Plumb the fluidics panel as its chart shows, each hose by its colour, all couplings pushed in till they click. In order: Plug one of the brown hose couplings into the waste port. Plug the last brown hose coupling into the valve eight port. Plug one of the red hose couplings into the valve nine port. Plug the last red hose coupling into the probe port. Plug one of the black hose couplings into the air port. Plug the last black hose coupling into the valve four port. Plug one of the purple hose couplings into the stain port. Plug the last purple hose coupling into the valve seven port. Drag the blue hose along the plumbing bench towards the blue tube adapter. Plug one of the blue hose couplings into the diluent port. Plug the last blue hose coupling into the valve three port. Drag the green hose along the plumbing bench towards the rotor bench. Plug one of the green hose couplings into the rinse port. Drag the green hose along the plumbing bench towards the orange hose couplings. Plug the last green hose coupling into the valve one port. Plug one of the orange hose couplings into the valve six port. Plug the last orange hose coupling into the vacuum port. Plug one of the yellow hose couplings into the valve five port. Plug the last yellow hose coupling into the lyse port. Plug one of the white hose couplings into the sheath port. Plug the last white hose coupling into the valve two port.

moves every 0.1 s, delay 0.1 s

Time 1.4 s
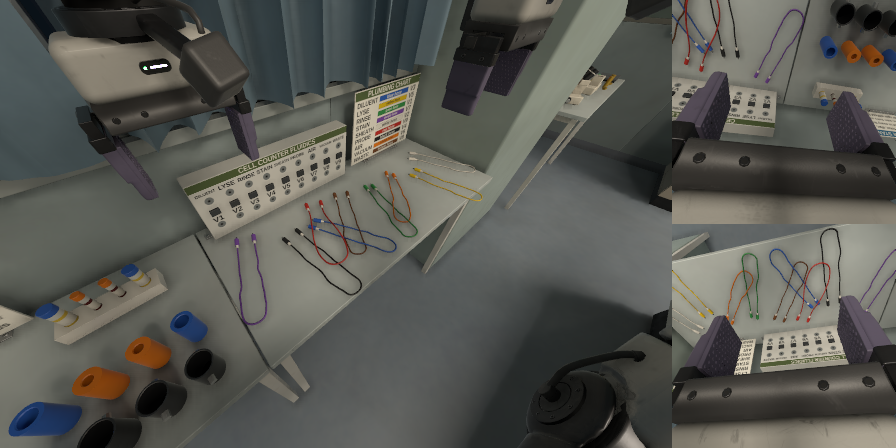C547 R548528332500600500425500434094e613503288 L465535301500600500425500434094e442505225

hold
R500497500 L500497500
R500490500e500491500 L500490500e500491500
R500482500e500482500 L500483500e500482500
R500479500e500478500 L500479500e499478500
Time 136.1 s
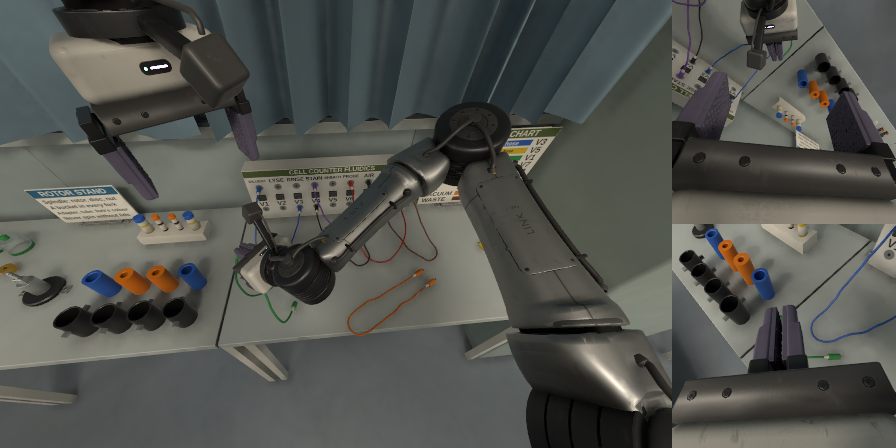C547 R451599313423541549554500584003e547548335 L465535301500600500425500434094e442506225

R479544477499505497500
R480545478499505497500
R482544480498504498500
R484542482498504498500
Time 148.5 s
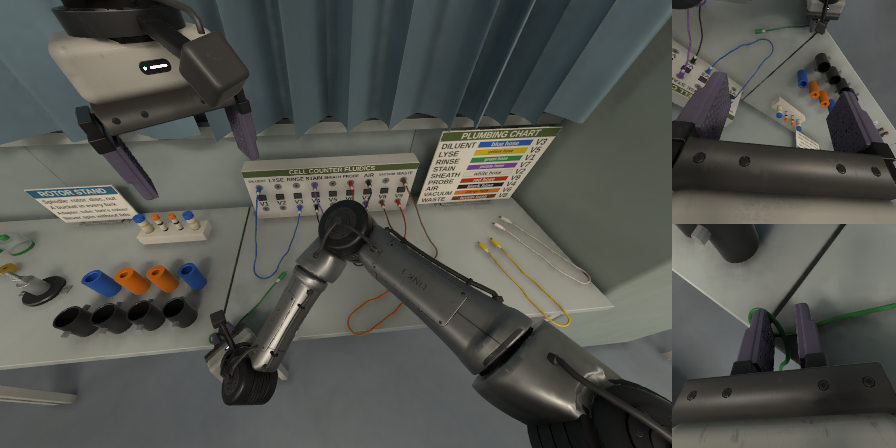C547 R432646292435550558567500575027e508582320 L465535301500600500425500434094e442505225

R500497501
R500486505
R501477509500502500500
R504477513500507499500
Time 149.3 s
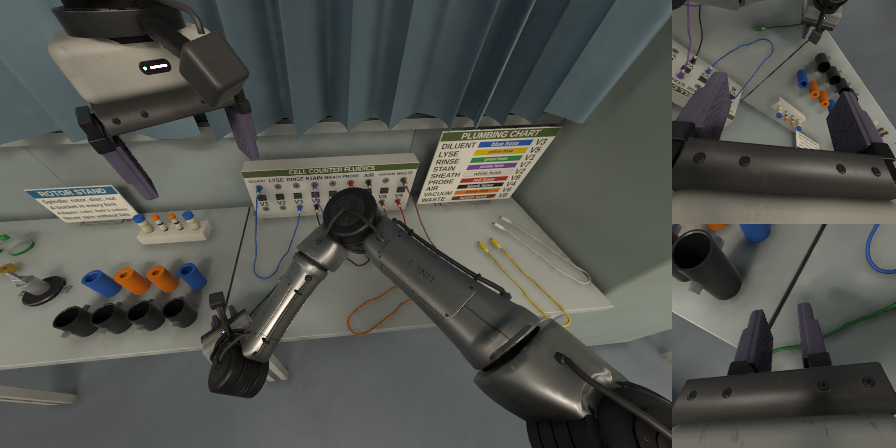C547 R436636301450551570582500558027e510578322 L465535301500600500425500434094e442506225

R509498512500518500500e495504496
R509499512499518500500e495503496
R509499513499518500500
R509498513500519500500
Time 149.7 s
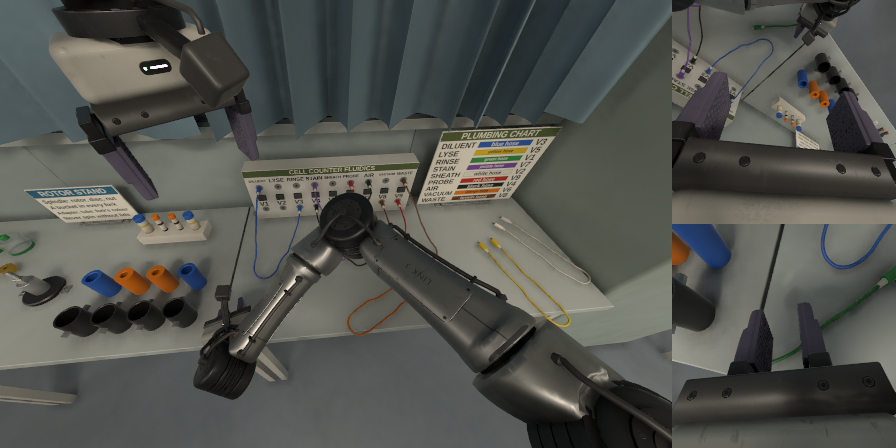C547 R440635306471552580594501534027e508579320 L465535301500600500425500434094e442505225

R509498513500519500500
R509498512499518500500e496499497
R510499512499518500500e494492496
R509498512499518500500e491489494
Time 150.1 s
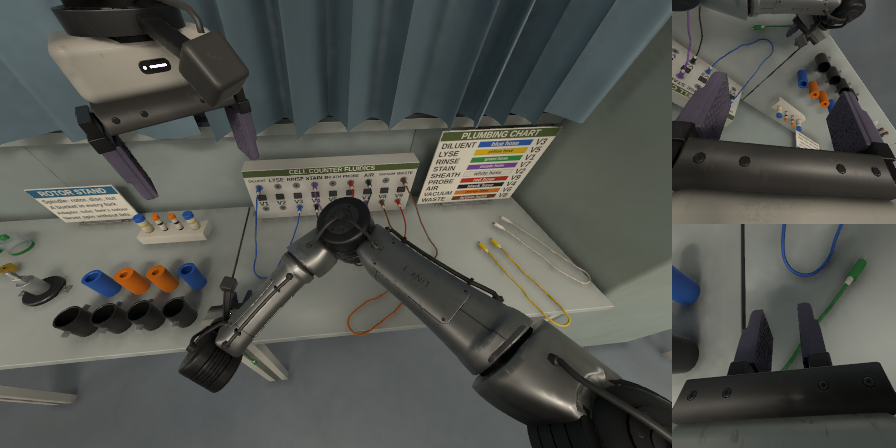C547 R444635311494552585600501507027e506579319 L465535301500600500425500434094e442505225

R509498511499518499500e493490495
R509497510499518499500e492491494
R509498511500518500500e492491494
R509498511500518500500e495492496
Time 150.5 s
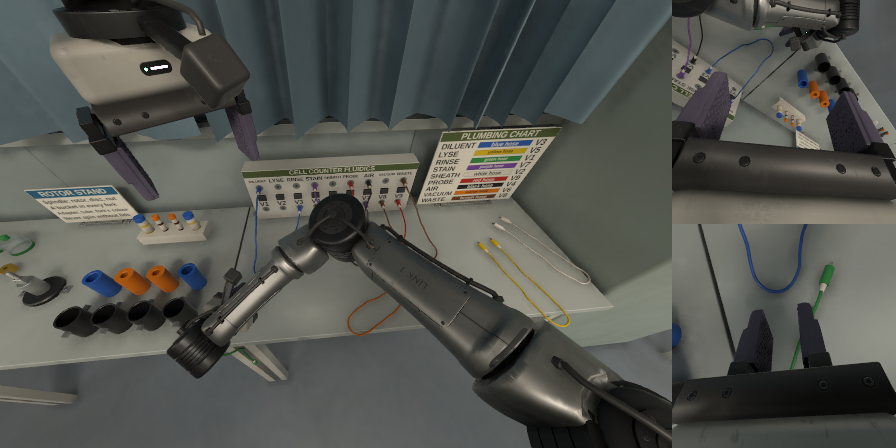C547 R447634316517553583598500480027e503575316 L465535301500600500425500434094e442506225

R510498511499519500500e495492496
R509498510499518500500e495491496
R508498510499517500500e495493496
R507499507499514500500e496495496 Le499499500
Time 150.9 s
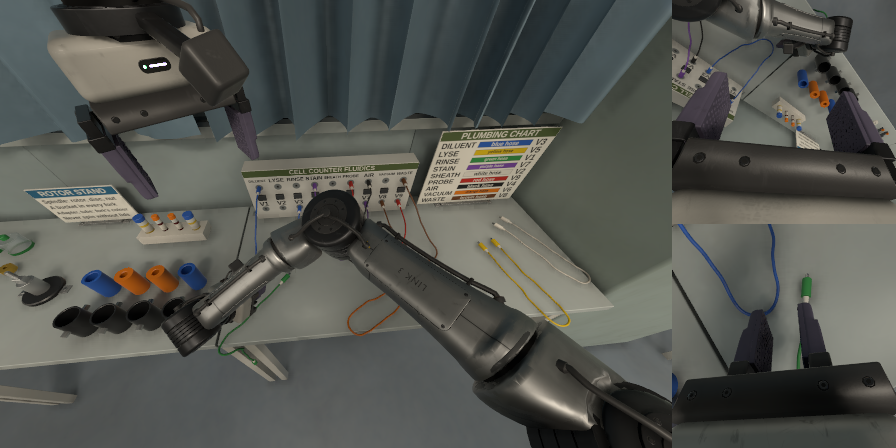C547 R451633321538554575589500455027e501572315 L465535301500600500425500434094e442506225

R505499505500510500500e497496497
hold
hold
hold
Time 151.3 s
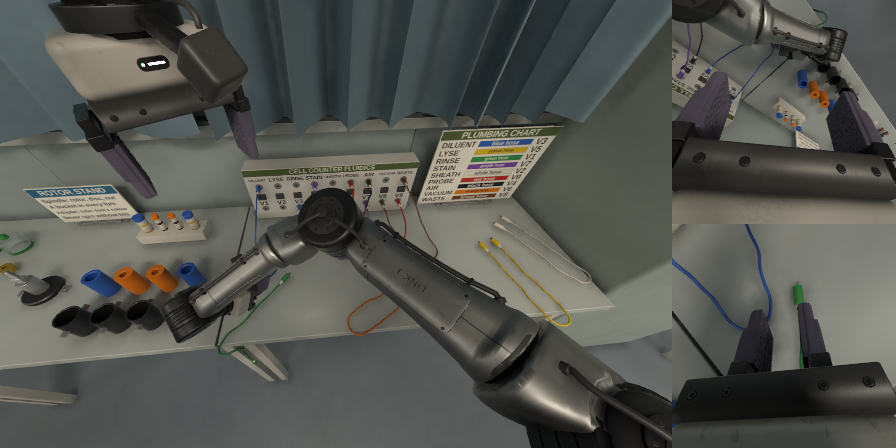C547 R453632322545554571585500447027e501570314 L465534301500600500425500434094e442505225

hold
R507507506501501499500e500497500
R514513511e503496503
R519518516502502499500e508502507
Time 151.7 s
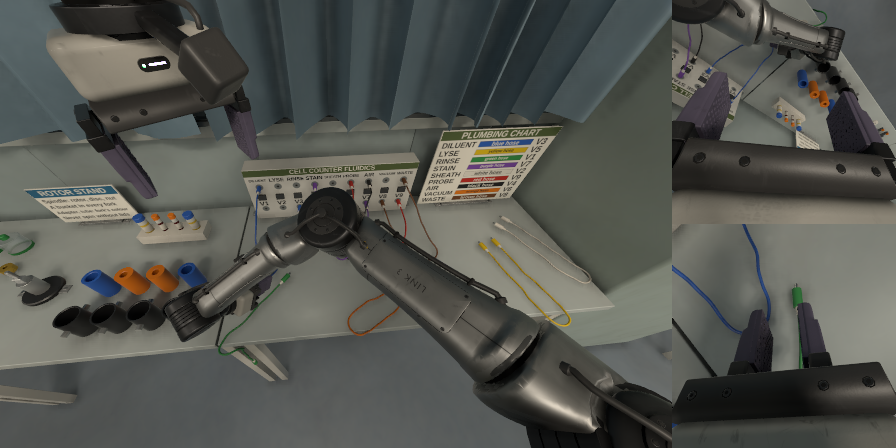C547 R455635324546553571584500446027e501570314 L465535301500600500425500434094e442505225

R521521518502502498500e509510509
R517520515502501498500e508512507
R511517510e505508504
R506515507501501500500
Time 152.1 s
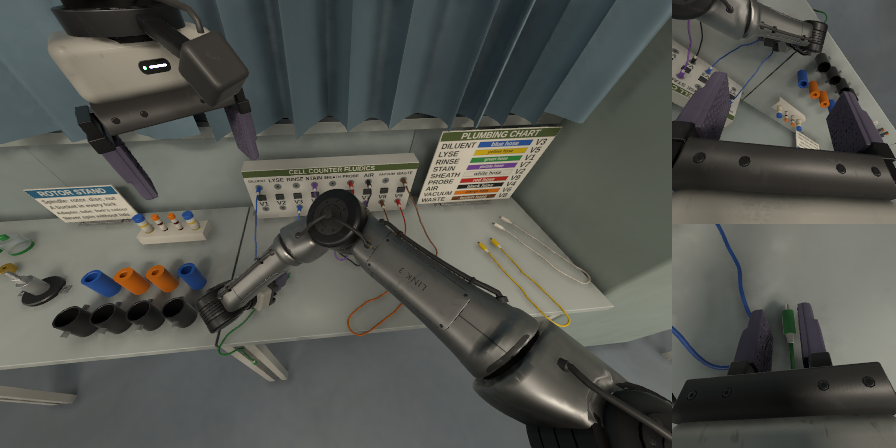C547 R462644331548550572583499445027e504574317 L465535301500600500425500434094e442506225

R504513505
R502508502
hold
hold
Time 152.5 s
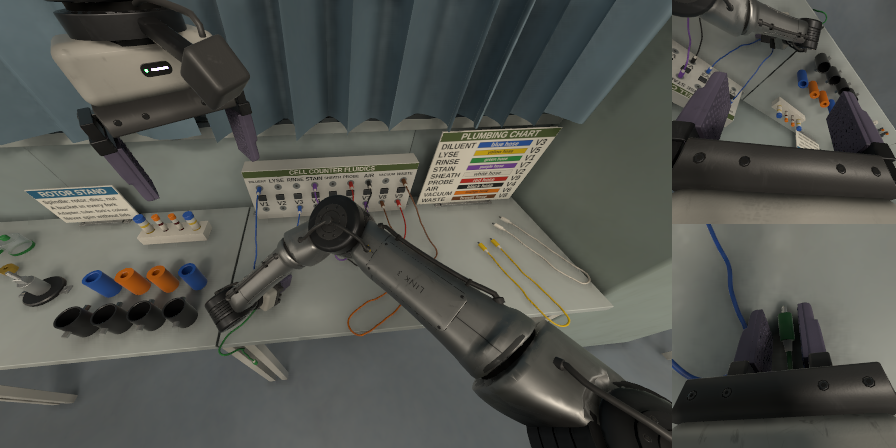C547 R463647332549550572583500444027e504576317 L465535301500600500425500434094e442506225

R500501500499499500473
hold
R500501500500500500500
hold
hold
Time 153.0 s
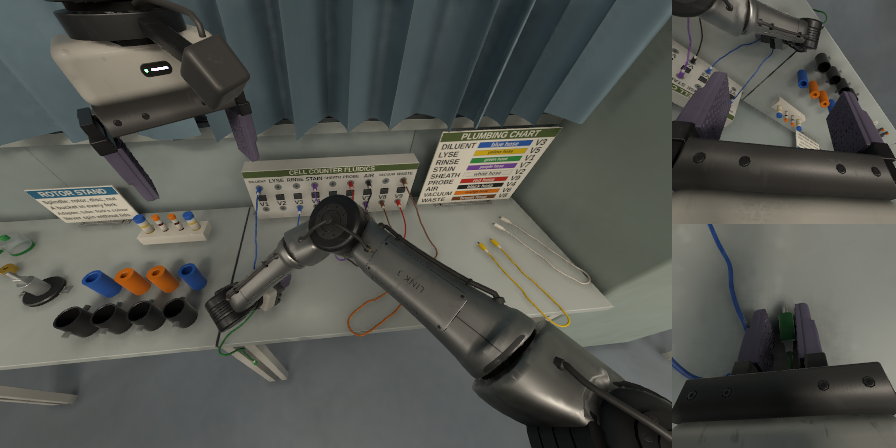C547 R463647332548550572583500444014e504576317 L465535301500600500425500434094e442506225

hold
hold
hold
R501494500
R500481501500499500500
